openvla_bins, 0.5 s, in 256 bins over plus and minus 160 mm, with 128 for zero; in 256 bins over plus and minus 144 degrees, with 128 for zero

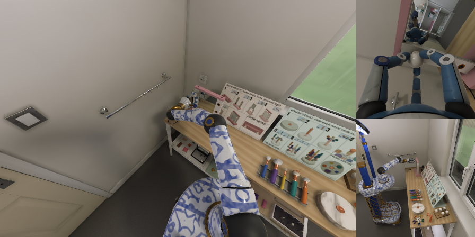R 120 -172 897, 63 -59 51, -16 54 83, 28, tips 0 -21 146, 21 6 145, -18 14 146. Base. Head 22 50. Camera 810, 0 -64 -77

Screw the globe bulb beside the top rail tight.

127 129 127 128 128 128 49 128 118 132 144 128 134 118 141 135 128 128 128 128 128
